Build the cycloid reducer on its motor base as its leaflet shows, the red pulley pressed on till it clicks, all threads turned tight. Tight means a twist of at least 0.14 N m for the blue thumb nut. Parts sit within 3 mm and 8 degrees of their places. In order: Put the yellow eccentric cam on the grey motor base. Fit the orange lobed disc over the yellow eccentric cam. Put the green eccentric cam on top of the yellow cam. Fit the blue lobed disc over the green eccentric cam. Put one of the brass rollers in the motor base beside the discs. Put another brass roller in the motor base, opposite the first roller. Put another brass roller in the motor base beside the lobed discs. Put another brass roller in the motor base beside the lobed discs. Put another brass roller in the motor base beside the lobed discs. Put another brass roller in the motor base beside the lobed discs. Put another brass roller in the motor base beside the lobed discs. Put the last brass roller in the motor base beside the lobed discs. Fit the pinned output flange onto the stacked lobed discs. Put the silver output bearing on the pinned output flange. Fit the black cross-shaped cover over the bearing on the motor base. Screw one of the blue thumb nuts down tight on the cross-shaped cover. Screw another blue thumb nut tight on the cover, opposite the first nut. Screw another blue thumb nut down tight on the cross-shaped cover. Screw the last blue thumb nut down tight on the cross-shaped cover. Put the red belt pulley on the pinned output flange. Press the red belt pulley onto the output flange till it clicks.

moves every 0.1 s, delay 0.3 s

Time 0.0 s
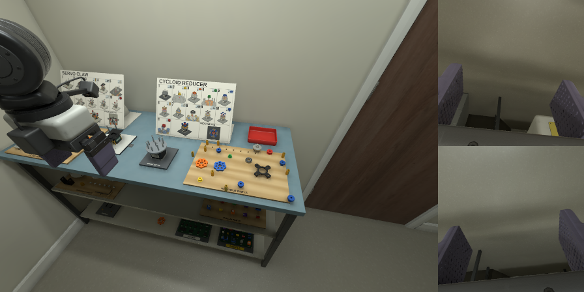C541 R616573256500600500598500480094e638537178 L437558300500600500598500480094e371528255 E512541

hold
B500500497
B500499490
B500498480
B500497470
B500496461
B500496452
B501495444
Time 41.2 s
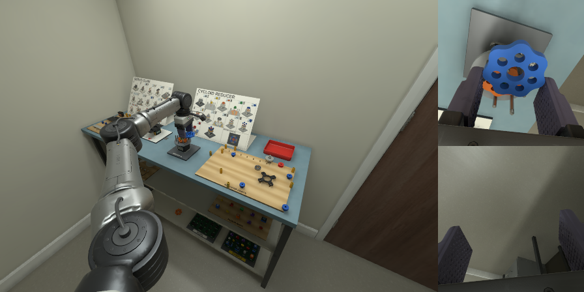C535 R566575129500600500511500401094e499540084 L455613442500600500460500409056e422573368 E584535

L499508502
hold
hold
L501500500
L501501500500500499500
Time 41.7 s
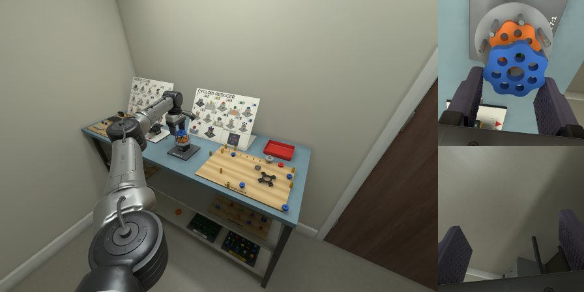C535 R566575129500600500511500401094e499540084 L445615449500600500451500413056e425574370 E584535

L500504500497500495500
L499507501495500491500
L499511501496500493500
L499514500
L500511500
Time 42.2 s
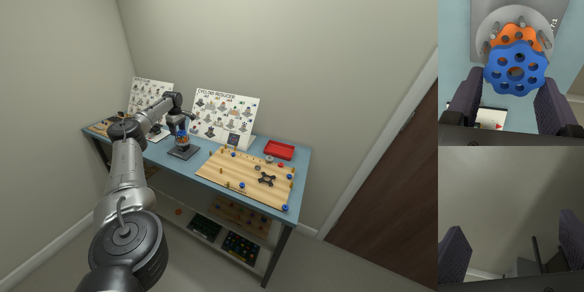C535 R566575129500600500511500401094e499540084 L445616449503600498451500413056e426574370 E584535

L500505500
L501502500
hold
L502501499
hold
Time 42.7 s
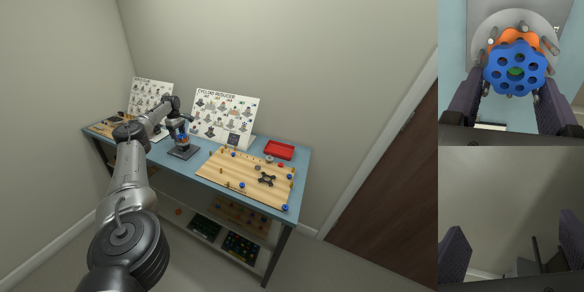C535 R566575129500600500511500401094e499540084 L445621449509599495451500413056e428577371 E584535

L502501499501500501500
L501500499502500503500
L500500500503500505500
L500500500503500505500
L500500500502500504500
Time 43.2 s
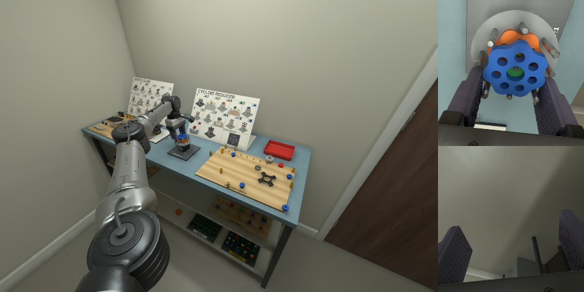C535 R566575129500600500511500401094e499540084 L446621449508600495451500413056e427577370 E584535

L500500500502500503500
hold
hold
L499503501
L499506501500500500510
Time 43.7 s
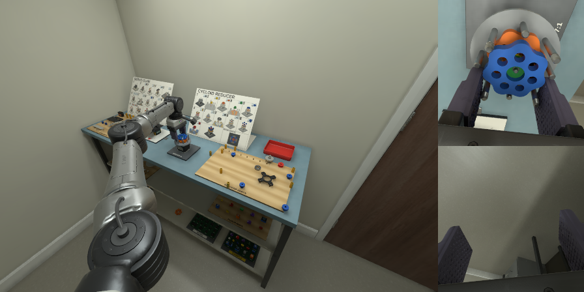C535 R566575129500600500511500401094e499540084 L445621449500600500451500413056e425576369 E584535

L500504500500500500504
hold
hold
hold
hold
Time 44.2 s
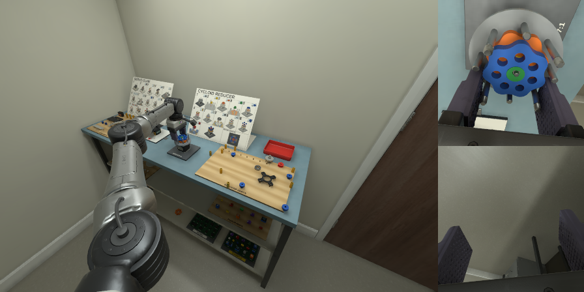C535 R566575129500600500511500401094e499540084 L445623449500600500451500413056e425576369 E584535

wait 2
L500490500
L500479500
L500470500
L501468500
L506477498500501500500
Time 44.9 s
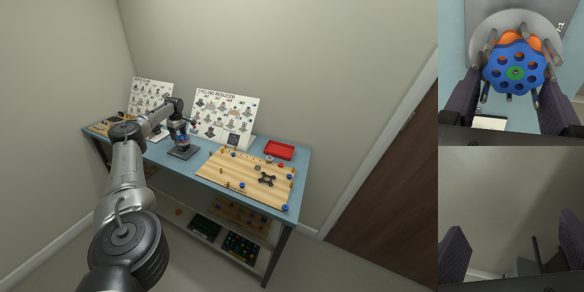C535 R566575129500600500511500401094e499540084 L445621449500600500451500413060e425576369 E584535

L515490496499503500463
L528503492499507500500
L540512489500511500500
L547518487500515500500
L549521487500517500500
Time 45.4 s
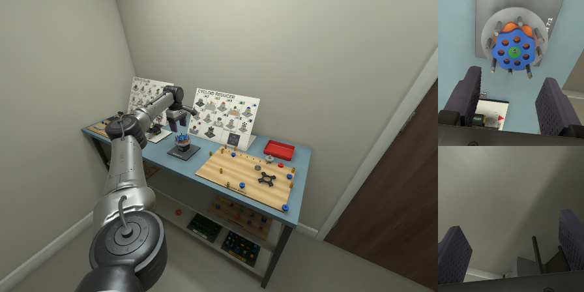C535 R566575129500600500511500401094e499540084 L448609448500600500450500414060e426572370 E584535

L550523487500518500500
L549524487500518499500
L544528488500516499500e516508506
L535531490500513500500
L522528494500509500500
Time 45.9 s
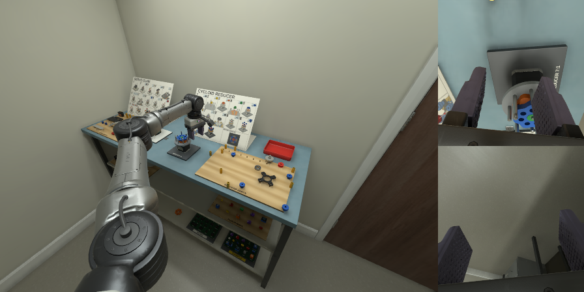C535 R566575129500600500511500401094e499540084 L473618441499600500428500431047e430574372 E584535

L509521498500505500500
L502511499
L500503500
hold
hold
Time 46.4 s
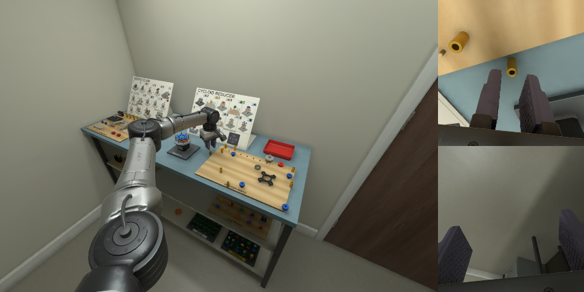C535 R566574129500600500511500401094e499539084 L489632437500600500415500448023e438576374 E584535

L499506500
L498512500
L499514500
L500511500
L500506500
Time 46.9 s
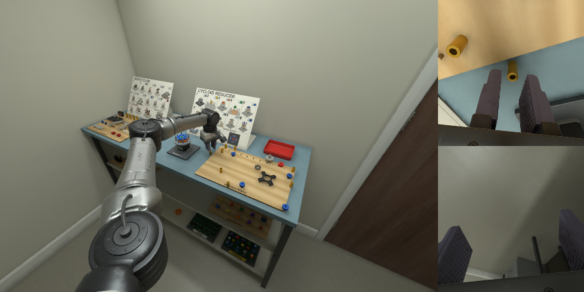C535 R566574129500600500511500401094e499539084 L489634437500600500414500448023e438576374 E584535

L500502500
hold
L500500500500500500486
hold
hold
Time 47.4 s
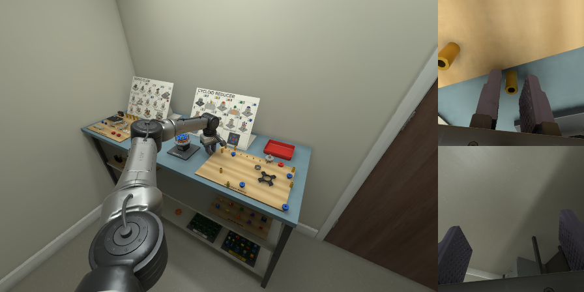C535 R566574129500600500511500401094e499539084 L489639437500600500414500448023e438576374 E584535

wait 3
L500500500500500500496
hold
hold
L499488500
L497474502500498500500
L488461507500492500500
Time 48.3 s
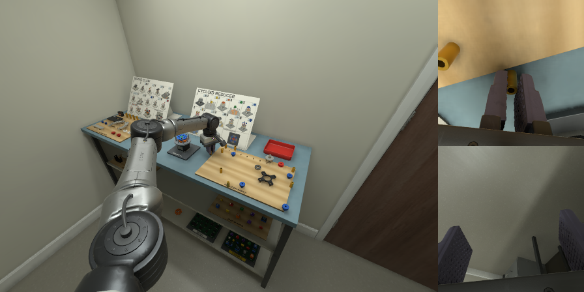C535 R566574129500600500511500401094e499539084 L489639437500600500414500448012e438576374 E584535

L476454512500486500500
L464457517500481500500e491499498
L456463521500479500500e495498498
L453468522500479500500
L453471523500481500500
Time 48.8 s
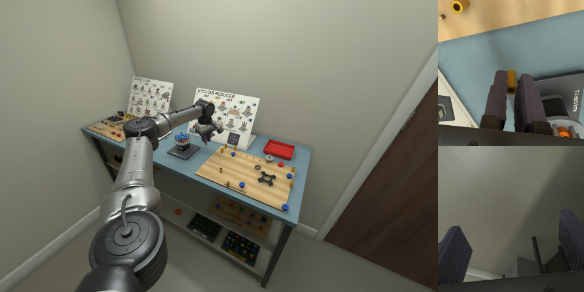C535 R566574129500600500511500401094e499539084 L479619442500600500426500433012e434575373 E584535

L459479520500485500500
L468490515500490501500
L482503509500495501500
L494513504
L499511501
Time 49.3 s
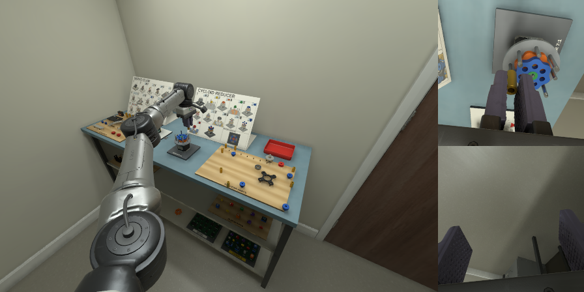C535 R566574129500600500511500401094e499539084 L458605452501600500448500414012e436572373 E584535

hold
hold
hold
L501506500
L501513500
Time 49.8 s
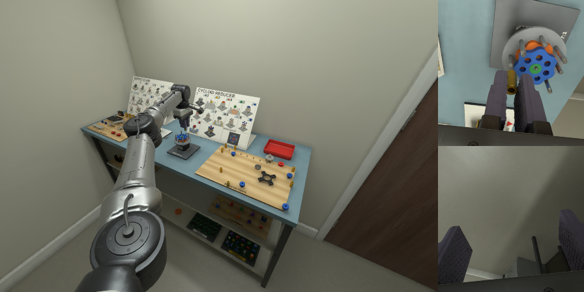C535 R566574129500600500511500401094e499539084 L454609453500600500451500413012e437572374 E584535

L500515500
L500512500
L500507500
hold
hold
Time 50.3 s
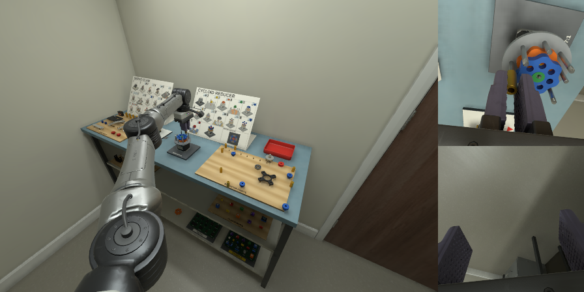C535 R566574129500600500511500401094e499539084 L455615453500600500451500413012e436574374 E584535

hold
L500505500
L500509500
L500510500
L500509501500499500510
L500506501500499500504
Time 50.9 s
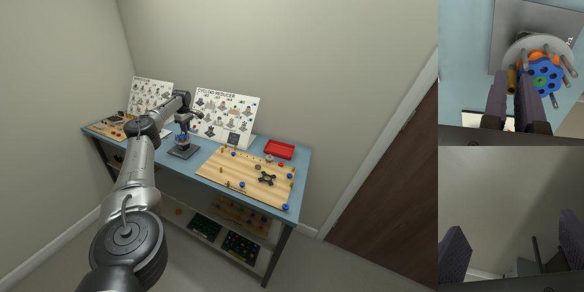C535 R566574129500600500511500401094e499539084 L455617453500600500451500413012e436574374 E584535

hold
hold
hold
hold
hold
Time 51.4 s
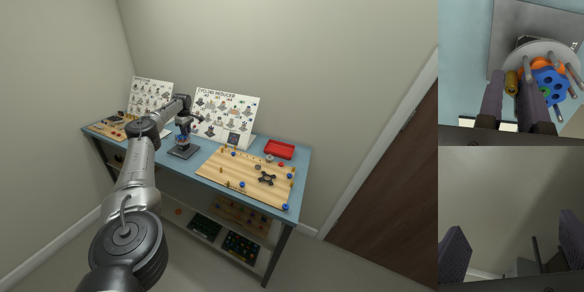C535 R566574129500600500511500401094e499539084 L455620454500600500451500413022e436575374 E584535

hold
L500489500
L501479499
L506480499500501500500
L514486496500503500507
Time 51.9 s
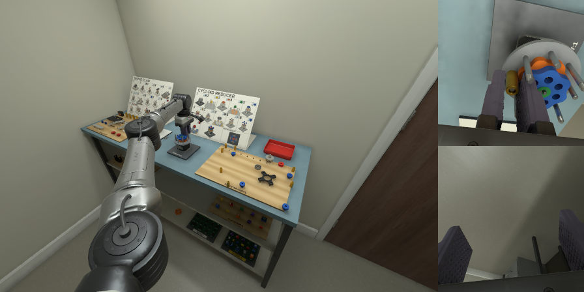C535 R566574129500600500511500401094e499539084 L455618453500600500451500413016e436574374 E584535

L530496491500506500500
L543504487500508500500
L553510485500511500500
L556512485500513500500
L557514484500514499500
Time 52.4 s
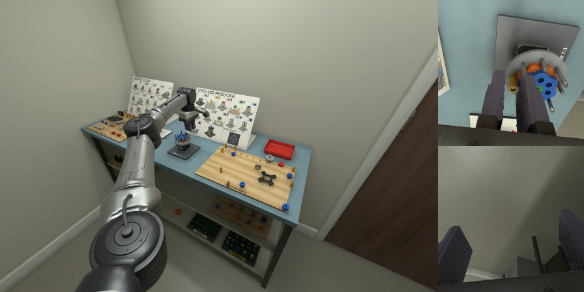C535 R566574129500600500511500401094e499539084 L464612451500600500446500416020e437573374 E584535

L555515484500515499500
L551520485500513500500
L544525487500511500500
L529526492500508500500
L512522497500504500500
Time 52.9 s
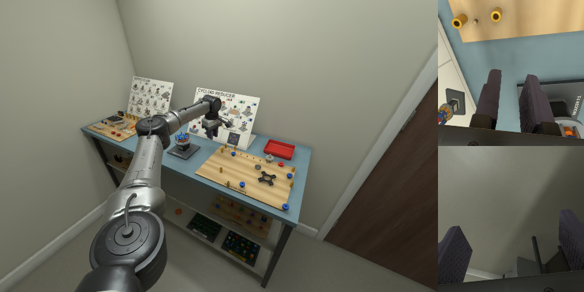C535 R566574129500600500511500401094e499539084 L497621442500600500425500434023e447575377 E584535

L502513499
L500504500
hold
hold
L500505500
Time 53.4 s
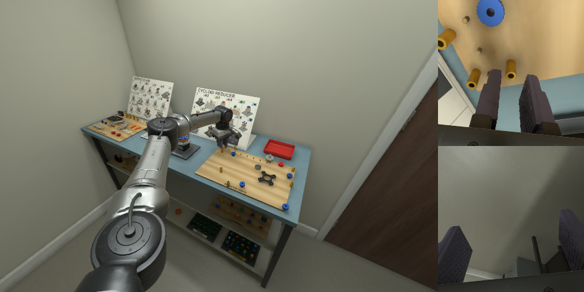C535 R566574129500600500511500401094e499539084 L505630439500600500420500440023e452576377 E584535

L500511500
L500514500
L500512500
L500506500
L500502500
L500500500
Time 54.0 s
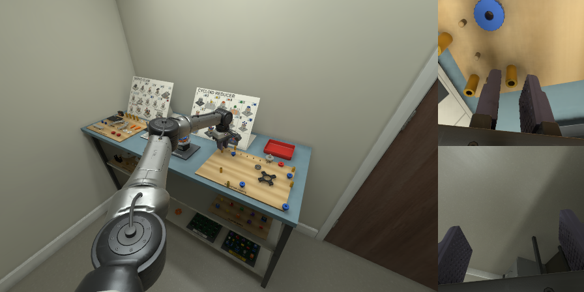C535 R566574129500600500511500401094e499539084 L505634439500600500420500440023e453576377 E584535

L500500500500500500486
hold
hold
hold
hold
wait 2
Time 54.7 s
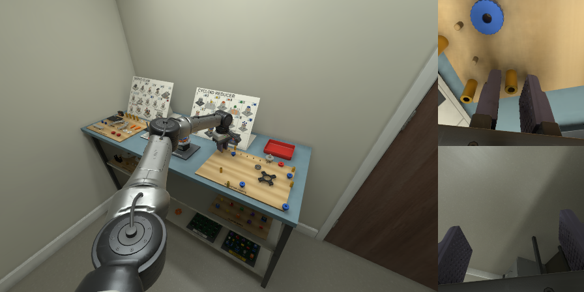C535 R566574129500600500511500401094e499539084 L505636439500600500420500440021e453576377 E584535

L500500500500500500496
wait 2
L499488500
L496476500500498500500
L484466500500495500500
L470462500499493500500e472496495
L455467500499491500500e465498492
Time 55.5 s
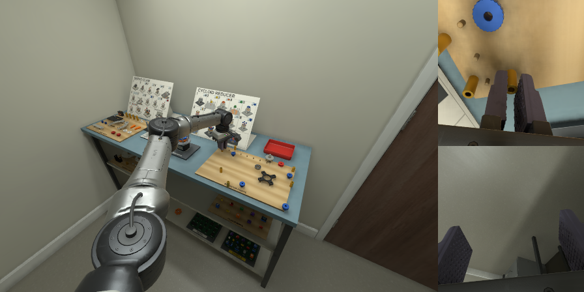C535 R566574129500600500511500401094e499539084 L504631439500600501421500439012e451576377 E584535

L447476499500489500500e461498490
L443481499500488500500
L442482499499487500500
L442482500499487500500
L442483500500489500500
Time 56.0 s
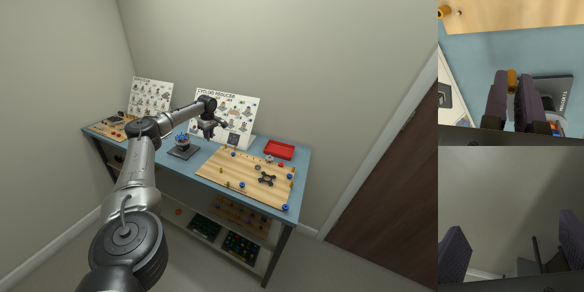C535 R566575129500600500511500401094e499539084 L483616439500600501432501427012e437575374 E584535

L446486499500491500500
L453491499500493500500e479501489
L469500500500495500500e487504493
L485508500e493502496
L495507500e497502498
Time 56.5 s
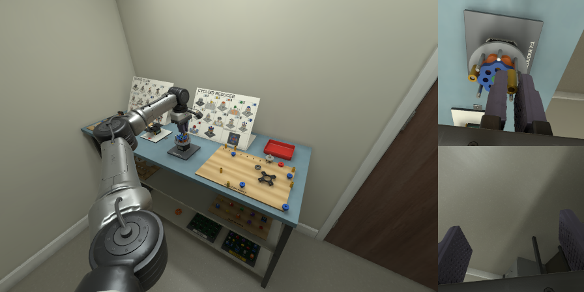C535 R566574129500600500511500401094e499539084 L453607438501600500448500414012e419572366 E584535

Le500500501
hold
hold
L500506500
L500512500
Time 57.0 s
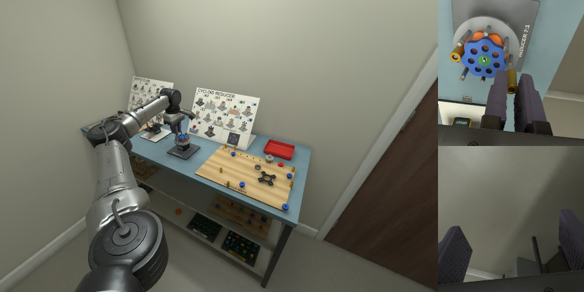C535 R566574129500600500511500401094e499539084 L446609439501600500451500413012e414573364 E584535

L500515499
L500513499
L500507500
L500502500
hold
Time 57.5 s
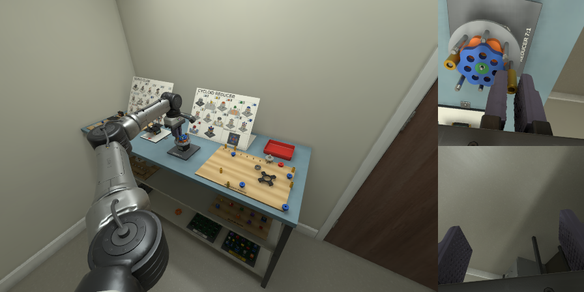C535 R566575129500600500511500401094e499539084 L446615438501600500451500413012e414574363 E584535

hold
L499504500
L499509500
L500511500
L500510500500500501510
L500506500500500501505
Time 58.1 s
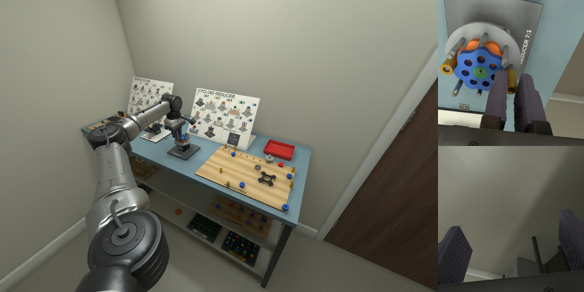C535 R566575129500600500511500401094e499539084 L446616438500600500451500413012e414575363 E584535

hold
hold
hold
hold
hold
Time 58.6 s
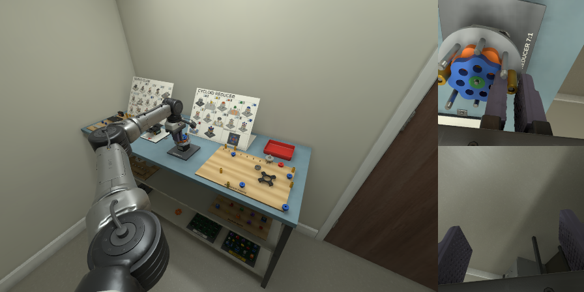C535 R566575129500600500511500401094e499539084 L446620438500600500451500413013e414576363 E584535

hold
L500489500
L501479500
L506479502
L514485503500500500506
L531494505
L545502508
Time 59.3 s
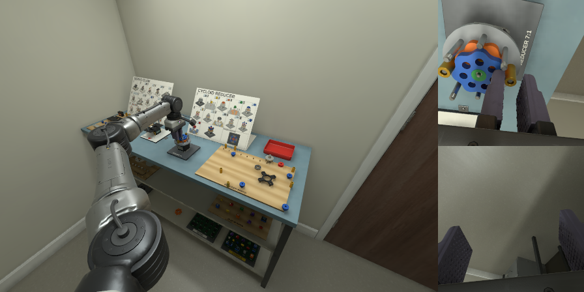C535 R566575129500600500511500401094e499539084 L446616438500600500451500413017e414575363 E584535

L555507510
L557510511
L558511510
L558511510
L558511511
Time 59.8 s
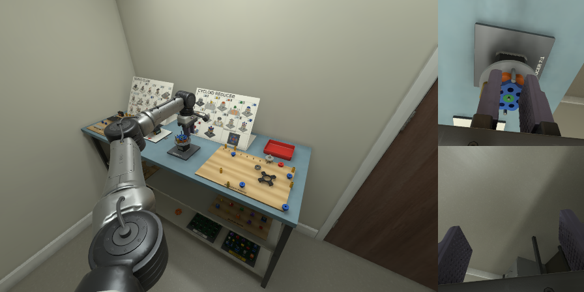C535 R566575129500600500511500401094e499539084 L465614442500600500451500413023e426574370 E584535

L557512511500499500500
L553518509
L546523508
L528525505
L513522503
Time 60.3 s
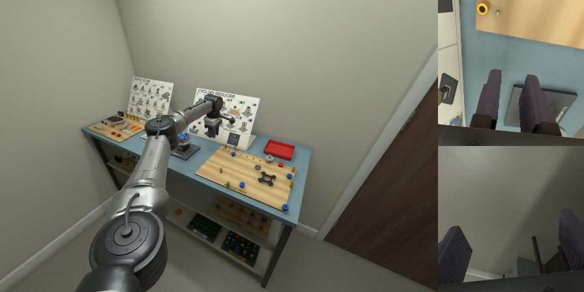C535 R566575129500600500511500401094e499539084 L499621448500600499452499413023e461576378 E584535

L502512502
hold
hold
L500500500
L500502500
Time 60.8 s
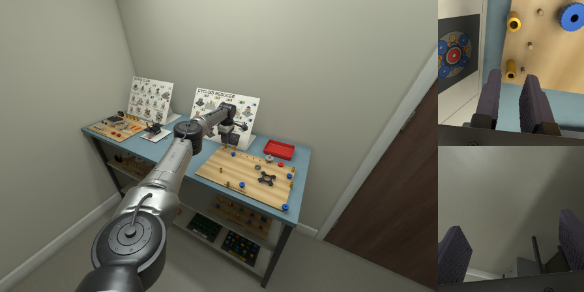C535 R566575129500600500511500401094e499539084 L510631450500600499452499412023e473580378 E584535

L500506500
L500511500
L500513500
L500512500
L500507500
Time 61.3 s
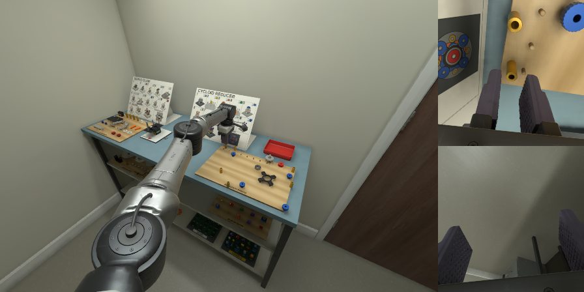C535 R566575129500600500511500401094e499539084 L510632450500600500452500412023e473580378 E584535

hold
hold
L499500500500500500486
hold
L500500500
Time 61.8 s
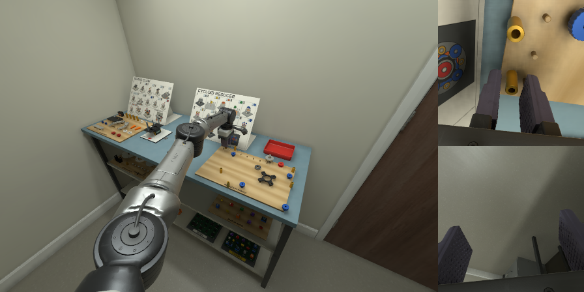C535 R566575129500600500511500401094e499539084 L510637450500600500452500412023e474581378 E584535

hold
hold
hold
hold
L500500500501500500496
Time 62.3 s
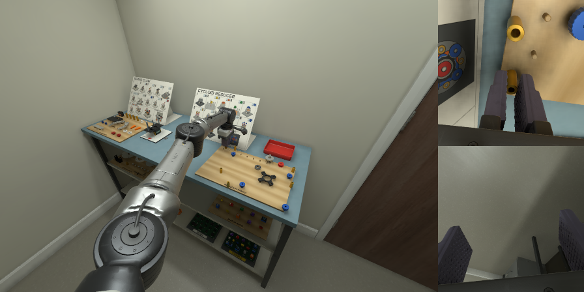C535 R566575129500600500511500401094e499539084 L510637450500600500452500412012e474581378 E584535

hold
hold
hold
L500490500
L497479499
L488469498
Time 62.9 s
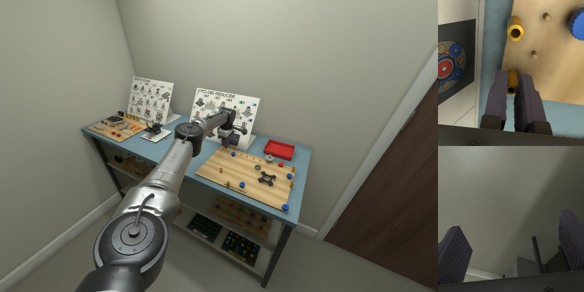C535 R566575129500600500511500401094e499539084 L510637450500600501452500412012e473581378 E584535

L477464497
L464468495
L455474493499500500500e451494497
L450479492e450498494
L449483491
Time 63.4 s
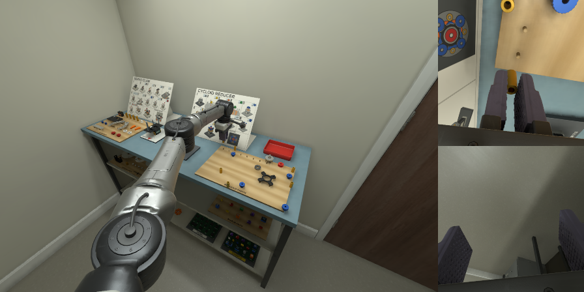C535 R566575129500600500511500401094e498539084 L503622449500600501452501413012e459576378 E584535

L448484491
L448484492
L451487493
L457490493
L469497494
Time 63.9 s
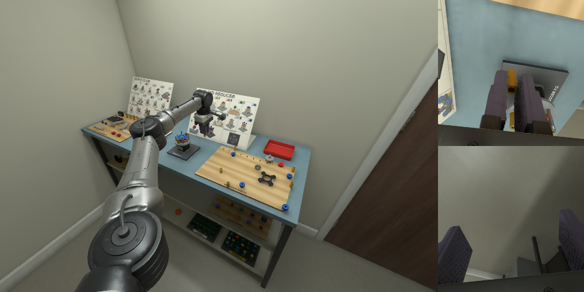C535 R566575129500600500511500401094e499539084 L476612445500600500452500412012e434574373 E584535

L481503497
L492504499
hold
hold
hold
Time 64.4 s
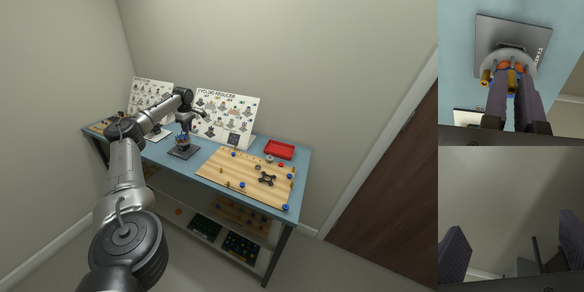C535 R566575129500600500511500401094e499539084 L458609442500600500452500413012e424574369 E584535

L500507500
L500513500e499507500
L500514500
L501512499
L501507500
